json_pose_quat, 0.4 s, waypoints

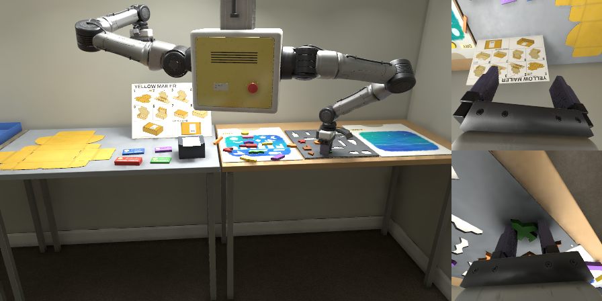R 298 -368 23, 0 0 -100, -94 34 0, 39. L 366 515 446, 0 0 -100, 0 100 0, 94. Base. Camera -1267 -189 613, 92 17 -36, 18 -98 -1
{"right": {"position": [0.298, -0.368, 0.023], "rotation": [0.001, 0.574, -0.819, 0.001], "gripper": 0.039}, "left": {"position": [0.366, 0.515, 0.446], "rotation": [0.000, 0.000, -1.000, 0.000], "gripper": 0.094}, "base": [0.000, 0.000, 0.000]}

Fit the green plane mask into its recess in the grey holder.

{"right": {"gripper": 0.054}, "left": {"position": [0.366, 0.515, 0.447]}}
